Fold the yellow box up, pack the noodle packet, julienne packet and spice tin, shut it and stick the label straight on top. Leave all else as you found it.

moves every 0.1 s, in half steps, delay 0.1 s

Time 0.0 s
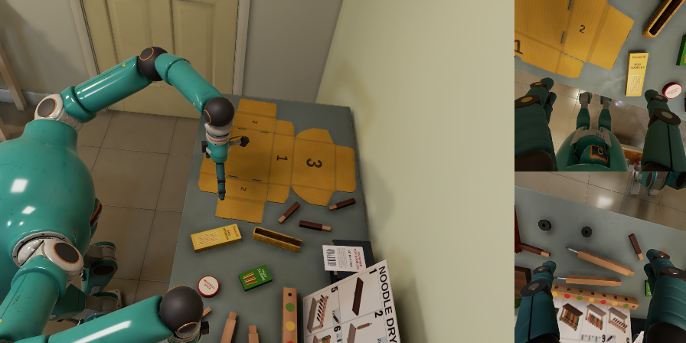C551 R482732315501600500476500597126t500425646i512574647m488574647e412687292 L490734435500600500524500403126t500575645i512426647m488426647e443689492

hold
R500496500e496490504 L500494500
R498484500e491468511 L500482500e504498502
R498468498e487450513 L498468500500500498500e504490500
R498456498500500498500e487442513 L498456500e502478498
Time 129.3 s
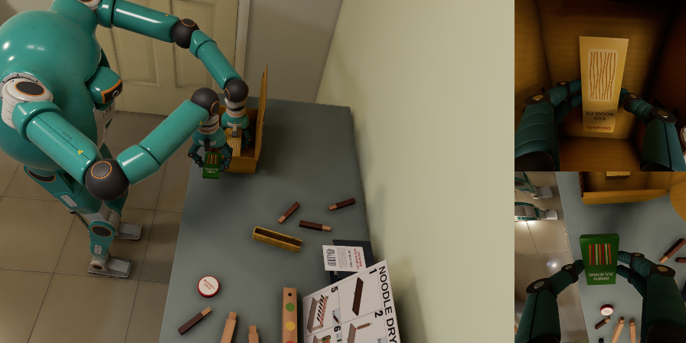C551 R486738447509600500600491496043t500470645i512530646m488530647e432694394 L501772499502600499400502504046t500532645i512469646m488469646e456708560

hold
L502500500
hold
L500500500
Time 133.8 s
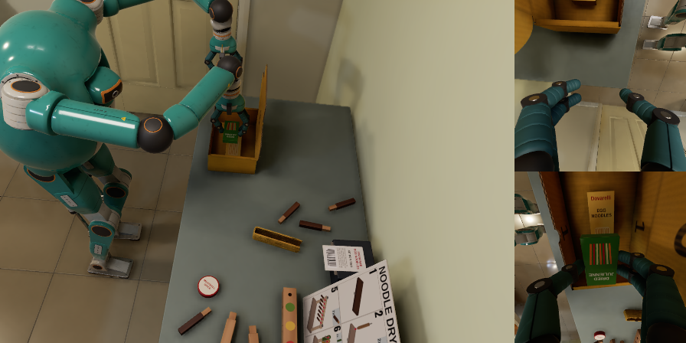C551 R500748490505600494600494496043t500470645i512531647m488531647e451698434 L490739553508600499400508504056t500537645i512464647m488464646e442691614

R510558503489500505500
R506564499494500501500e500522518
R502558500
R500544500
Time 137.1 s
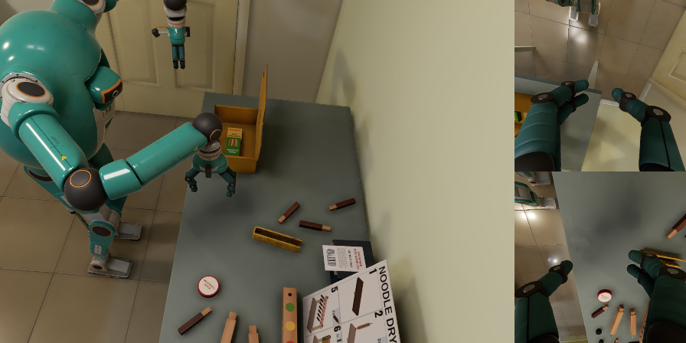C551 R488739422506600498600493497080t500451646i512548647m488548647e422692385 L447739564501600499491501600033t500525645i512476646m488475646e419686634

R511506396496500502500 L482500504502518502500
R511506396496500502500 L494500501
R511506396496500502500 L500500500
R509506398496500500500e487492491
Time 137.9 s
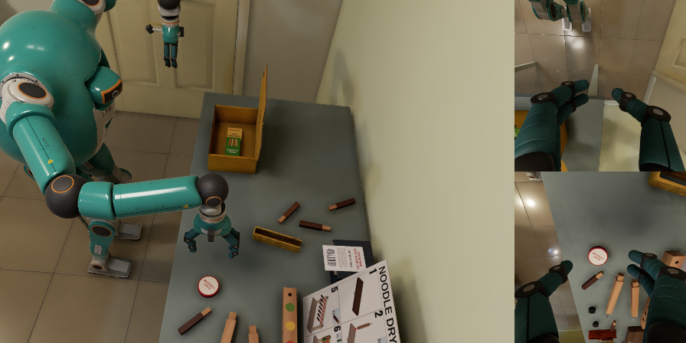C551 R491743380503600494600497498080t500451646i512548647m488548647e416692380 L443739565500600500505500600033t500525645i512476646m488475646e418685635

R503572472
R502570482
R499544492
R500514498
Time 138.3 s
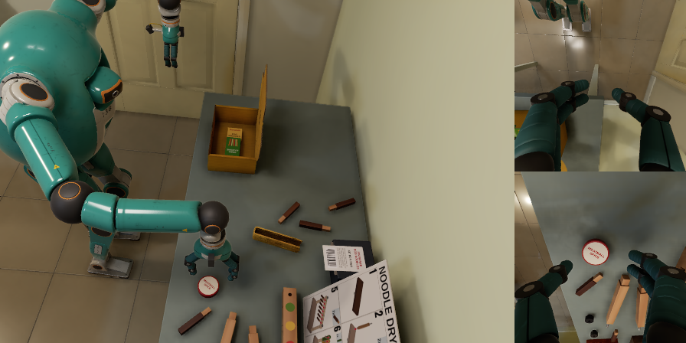C551 R492758370503600493600497498080t500451646i512548647m488548647e416698380 L443739565500600500505500600033t500525645i512476646m488475646e418685635

R500500500
hold
hold
hold
R491520493
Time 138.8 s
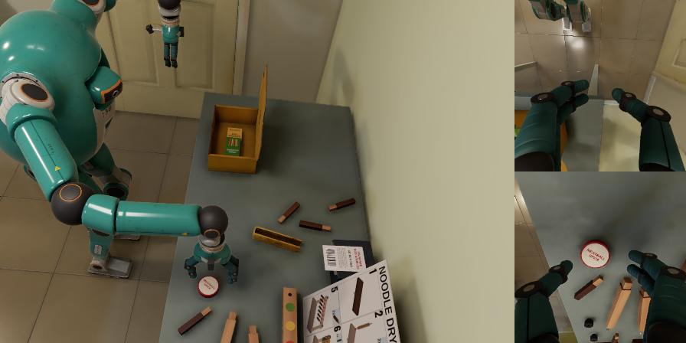C551 R492760370503600493600497498080t500451646i512548647m488548647e416699380 L443739565500600500505500600033t500525645i512476646m488475646e418685635

R482538486
R485542488
R495536494
R500534500
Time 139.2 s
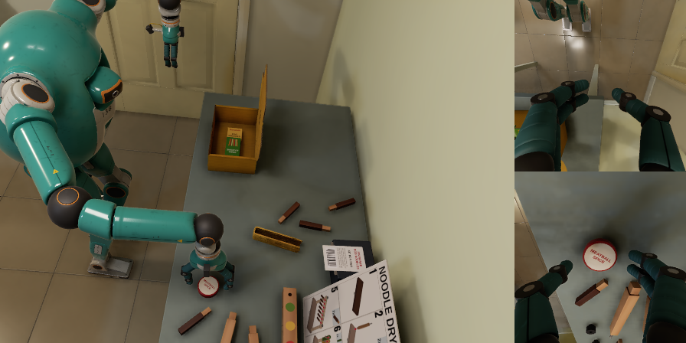C551 R489766368503600492600497498080t500451646i512548647m488548647e414701379 L443739565500600500505500600033t500525645i512476646m488475646e418685635

R500530502
R500520502
hold
hold
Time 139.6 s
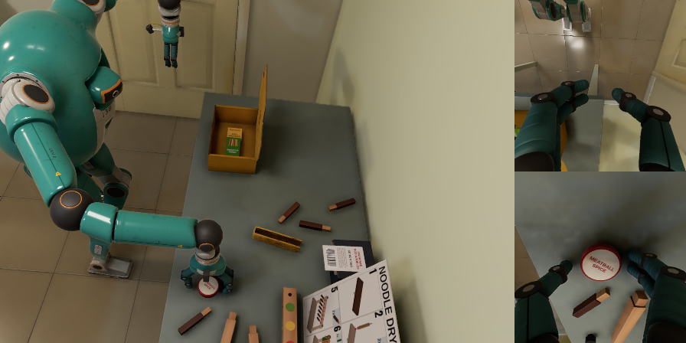C551 R489772368503600492600497498080t500450645i512548647m488548647e414704380 L443739565500600500505500600033t500525645i512476646m488475646e418685635

hold
R500502500t500506500i500496500m500497500
R500500500t500507500i500495500m500496500
R500498500m500496500
Ri500495500m500496500
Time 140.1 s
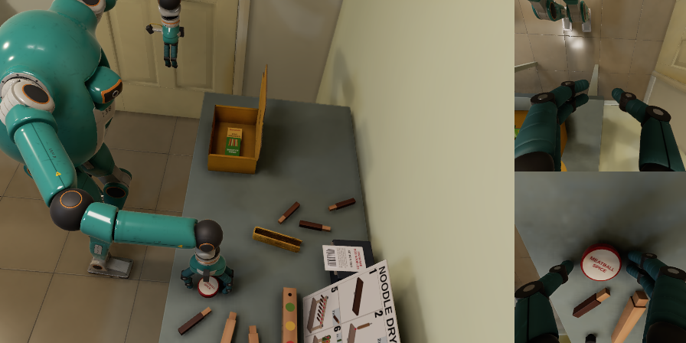C551 R489772368502600492600497498076t500453645i512546647m488546647e414704380 L443739565500600500505500600033t500525645i512476646m488475646e418685635

Ri500495500m500495500
Rt500504500i500495500
Rt500505500i500495500m500495500
Rt500505500i500495500m500495500
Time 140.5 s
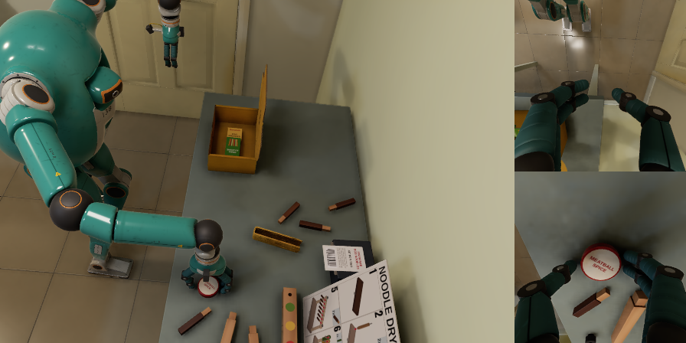C551 R489772368503600492600497498067t500457645i512541647m488542647e414704379 L443739565500600500505500600033t500525645i512476646m488475646e418685635

Rt500505500i500495500m500495500
Rt500505500i500495500m500495500
Rt500505500i500495500m500495500
Rt500505500i500495500m500495500
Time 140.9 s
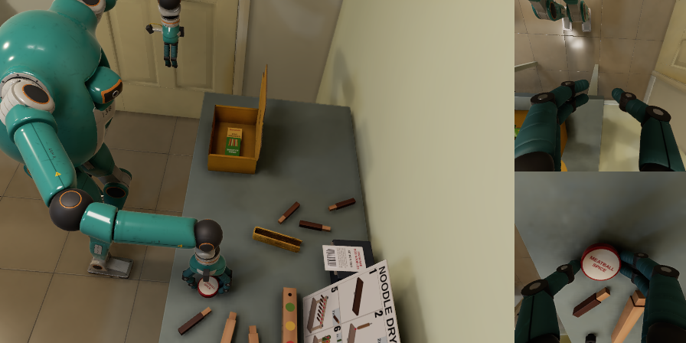C551 R489772368503600492600497498054t500464645i512535647m488536647e414704379 L443739565500600500505500600033t500525645i512476646m488475646e418685635

Rt500501500i500499500m500499500
Rt500504499i500497499m500497499
Rt500507499i500495499m500495499
Rt500510498i500493498m500493498
R500496500i500493499
R500476500t500510498i500492499m500493499e500482498
R500450500e498470496
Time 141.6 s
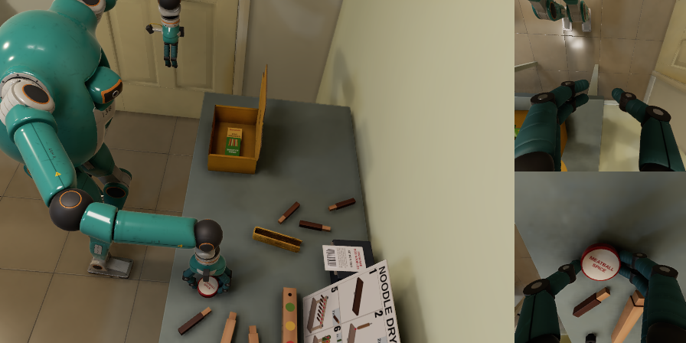C551 R489771368503600492600497498050t500466645i512533646m488533646e414704379 L443739565500600500505500600033t500525645i512476646m488475646e418685635

R500426500e497464494
R500412502
R501410510
R503416524
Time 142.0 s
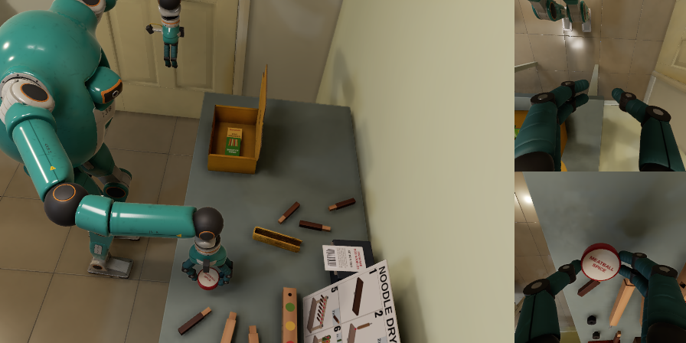C551 R489757368503600492600497498050t500466645i512533647m488533646e414696378 L443739565500600500505500600033t500525645i512476646m488475646e418685635

R502446550
R504470576502500500500
R506488594
R507498602502500500500
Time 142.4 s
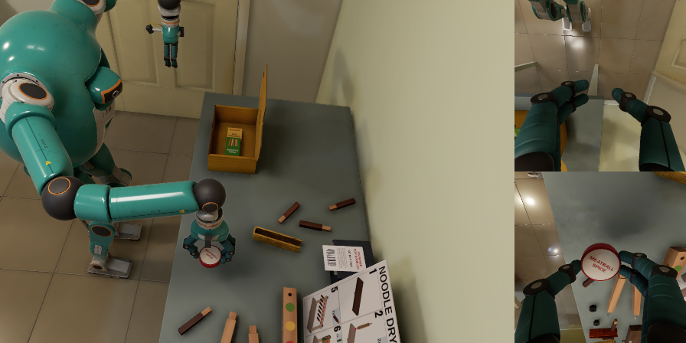C551 R490743379503600493600497498050t500466645i512533647m488533647e414692379 L443739565500600500505500600033t500525645i512476646m488475646e418685635

R506502606502500498500e522502516
R506502608e526502519
R506502606502500500500e533506524
R506504606502500500500
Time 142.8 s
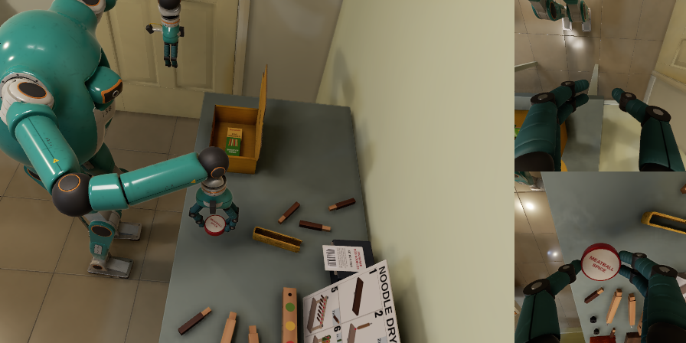C551 R492743402505600494600495498050t500466645i512533647m488533647e419692382 L443739565500600500505499600033t500525645i512476646m488475646e418685635

R506500606
R506502608504500498500
R506502606
R506500606
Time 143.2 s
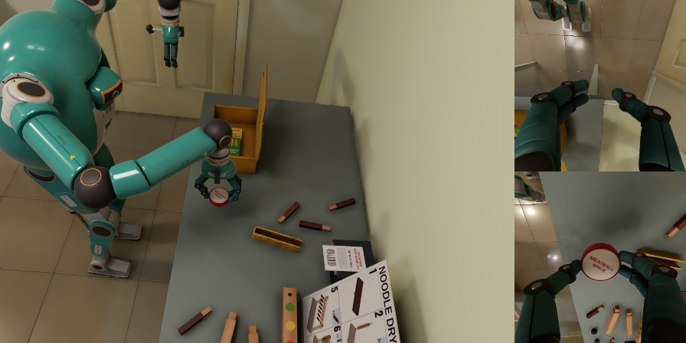C551 R493744423505600495600495498050t500466645i512533647m488533647e428695390 L443739565500600501505499600033t500525645i512476646m488475646e418685635

R506502606502500500500
R508502606504500498500e543502558
R508502606
R506500606
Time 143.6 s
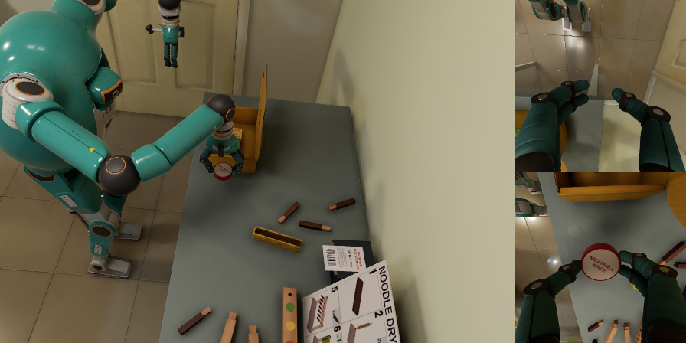C551 R495744447506600496600494497050t500466645i512533647m488533647e438697402 L443739565500600501505499600033t500525645i512476646m488475646e418685635

R506502608502500498500
R506502608
R506502606502500498500
R506502604
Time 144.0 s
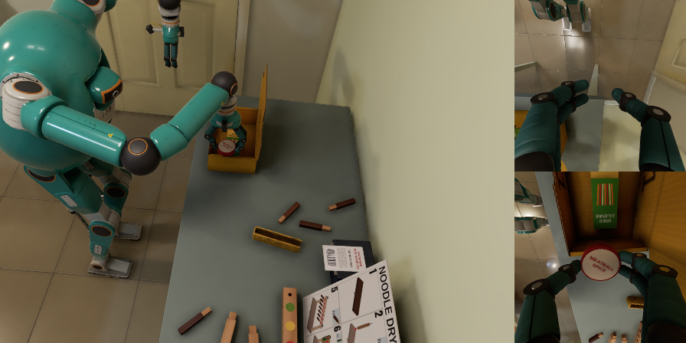C551 R496745471507600498600493497050t500466645i512533647m488533647e446698418 L443739565500600501505499600033t500525645i512476646m488475646e418685635

R506500606502500498500
R506502606e516490591
R506502604502500498500
R507500596
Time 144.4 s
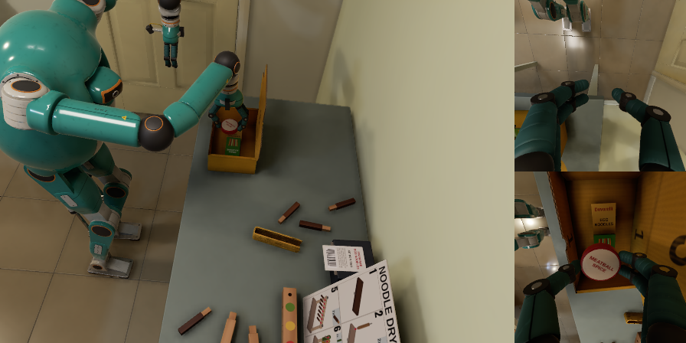C551 R498745494508600498600492497050t500466645i512533647m488533647e451697438 L443739565500600501505499600033t500525645i512476646m488475646e418685635

R503500560502500498500
hold
hold
hold
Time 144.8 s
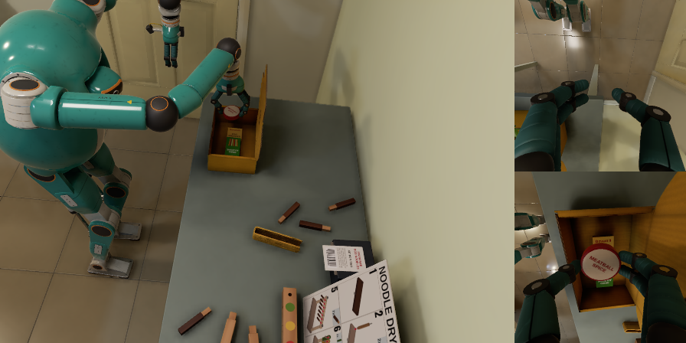C551 R499745511509600499600491497050t500466645i512533647m488533647e452696451 L443739565500600500505500600033t500525645i512476646m488475646e418685635

hold
hold
R516520500492502505500
R526542499485502510500
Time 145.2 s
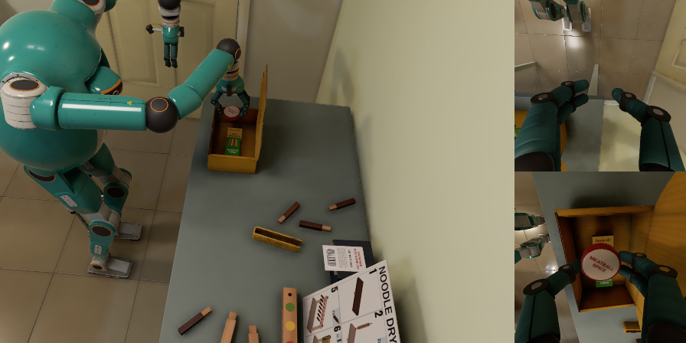C551 R499745511509600499600491497050t500466645i512533647m488533647e452696450 L443739565500600500505500600033t500525645i512476646m488475646e418685635

R520556500489500507500
R510562501
R504560498
R500550498
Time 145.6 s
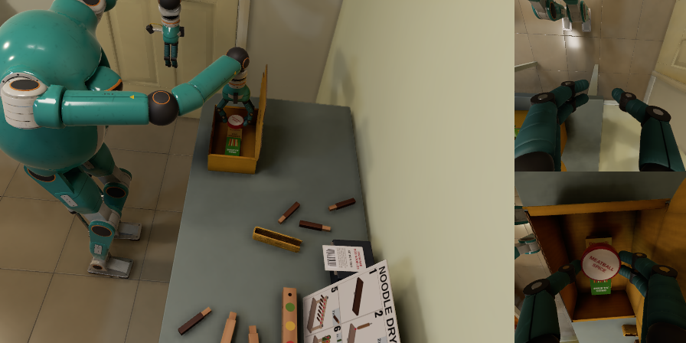C551 R503757510504600492600496496050t500466645i512533647m488533647e451700460 L443739565500600500505500600033t500525645i512476646m488475646e418685635

R500538500
R500526502
R500514500
hold
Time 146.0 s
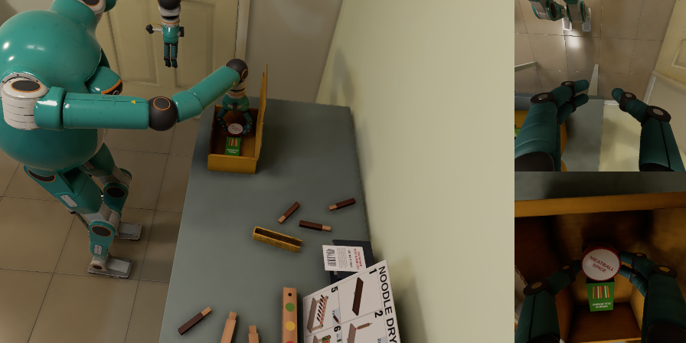C551 R503766510504600492600495496050t500466645i512533647m488533647e450705460 L443739565500600500505500600033t500525645i512476646m488475646e418685635

hold
hold
Rt500505499i500496499m500497499 L519494494498512500500
Rt500499500i500499500m500499500 L541488487498524498500e523502487
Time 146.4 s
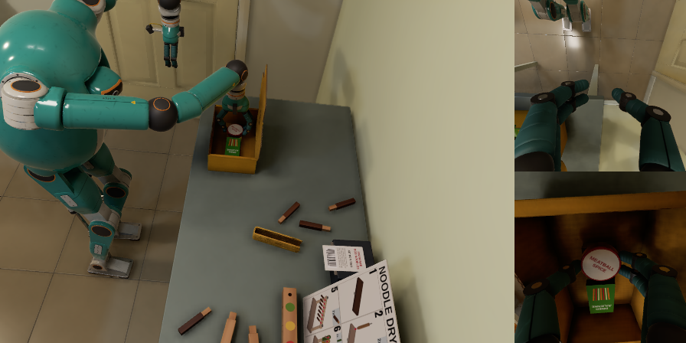C551 R503766510504600492600495496050t500466645i512533647m488533647e450706460 L443739565500600500505500600033t500525645i512476646m488475646e418685635

Rt500498500i500501500m500501500 L549486485498526498500
Rt500497500i500503500m500503500 L551484484496528498500
Rt500497500i500504500m500504500 L568480478496538496500
R500496502 L586474474495548494500
